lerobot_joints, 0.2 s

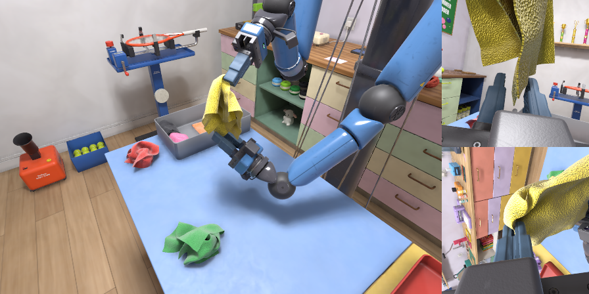R joints -25 6 136 -9 -89 87, 526 -47 381, 79 19 -59, -52 -31 -80, 2. L joints -16 19 39 133 -77 -136, 545 -78 209, 34 -83 44, -93 -38 0, 25. Torso joints 777. Base. Camera 850 402 607, -42 -66 -62, -83 56 -3
{"right_j1.pos": -25.0, "right_j2.pos": 5.9, "right_j3.pos": 136.2, "right_j4.pos": -9.1, "right_j5.pos": -88.5, "right_j6.pos": 86.9, "right_grip.pos": 2, "left_j1.pos": -15.6, "left_j2.pos": 19.1, "left_j3.pos": 39.0, "left_j4.pos": 133.0, "left_j5.pos": -76.5, "left_j6.pos": -136.4, "left_grip.pos": 27, "t1.pos": 777.0, "forward.pos": 0.0, "left.pos": 0.0, "turn_left.pos": 0.0}

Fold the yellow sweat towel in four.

{"right_j1.pos": -25.0, "right_j2.pos": 5.9, "right_j3.pos": 136.2, "right_j4.pos": -9.1, "right_j5.pos": -88.5, "right_j6.pos": 86.8, "right_grip.pos": 5, "left_j1.pos": -15.4, "left_j2.pos": 19.0, "left_j3.pos": 39.1, "left_j4.pos": 132.9, "left_j5.pos": -76.7, "left_j6.pos": -136.3, "left_grip.pos": 17, "t1.pos": 777.0, "forward.pos": 0.0, "left.pos": 0.0, "turn_left.pos": 0.0}
